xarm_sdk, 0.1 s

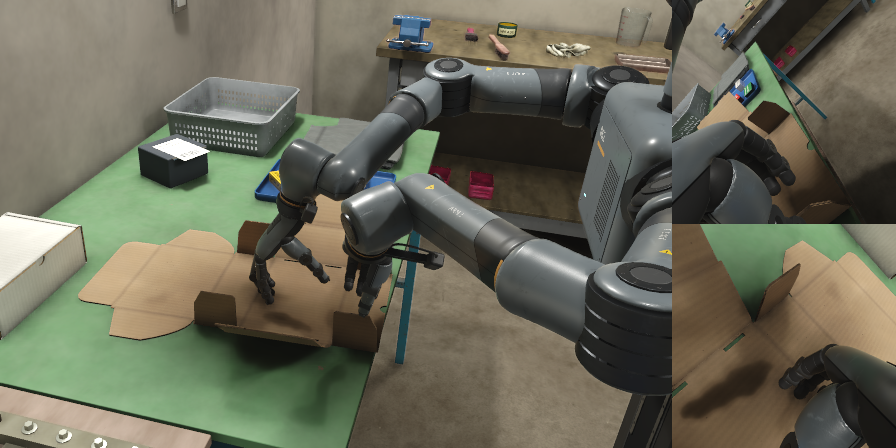R 591 44 900, -42 -6 -90, 90 12 -43, 87, tips 17 -6 124, 28 97 125, 6 98 125, -17 99 121. L 456 143 965, 13 1 -99, -1 100 0, 30, tips 17 -24 124, 26 -70 125, 6 -71 124, -15 -70 121. Base. Camera 380 963 1548, 14 -86 -49, -98 -18 5
right.set_servo_cartesian([591.5, 44.2, 899.8, -154.8, 0.2, 97.9])
right.set_gripper_position(767)
right.move_thumb(16.9, -5.5, 123.8)
right.move_index(28.1, 96.8, 125.4)
right.move_middle(5.6, 98.3, 124.5)
right.move_ring(-17.2, 98.8, 121.2)
left.set_servo_cartesian([455.7, 143.5, 965.2, 179.7, 7.4, -179.2])
left.set_gripper_position(268)
left.move_thumb(17.2, -23.6, 123.8)
left.move_index(25.6, -69.8, 124.9)
left.move_middle(5.6, -70.9, 124.3)
left.move_ring(-14.7, -70.2, 120.8)
base.move(0.0, 0.0, 0.0)

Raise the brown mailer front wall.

right.set_servo_cartesian([589.4, 43.7, 892.7, -153.4, 0.3, 98.2])
right.set_gripper_position(814)
right.move_thumb(16.9, -5.8, 123.8)
right.move_index(29.1, 103.5, 123.9)
right.move_middle(5.6, 101.5, 124.5)
right.move_ring(-17.6, 98.8, 121.2)
left.set_servo_cartesian([458.2, 143.8, 936.3, 179.9, 13.0, -179.2])
left.set_gripper_position(182)
left.move_thumb(17.1, -28.6, 123.7)
left.move_index(24.6, -63.8, 124.9)
left.move_middle(5.6, -67.5, 124.3)
left.move_ring(-14.7, -66.1, 120.8)
